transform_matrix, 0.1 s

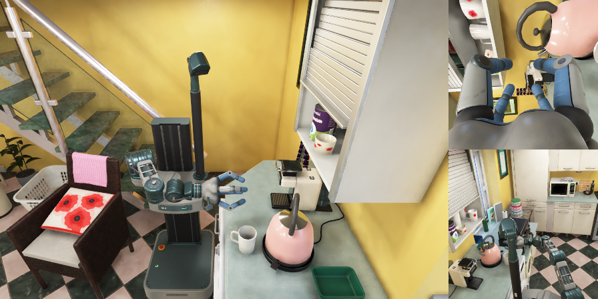R 385 376 1198, -10 99 -8, -69 -13 -71, 62, tips 0 -41 157, 40 0 157, 0 40 158, -40 0 158. Camera 1165 311 1862, -86 0 -52, 0 100 0
matrix: 0.715 -0.692 -0.099 0.385 0.014 -0.127 0.992 0.376 -0.699 -0.710 -0.081 1.198; gripper: 0.062; thumb: 0.000 -0.041 0.157; index: 0.040 0.000 0.157; middle: 0.000 0.040 0.158; ring: -0.040 0.000 0.158

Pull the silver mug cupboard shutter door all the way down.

matrix: 0.715 -0.694 -0.086 0.373 0.019 -0.104 0.994 0.402 -0.699 -0.713 -0.061 1.245; middle: 0.000 0.040 0.157; ring: -0.040 0.000 0.157
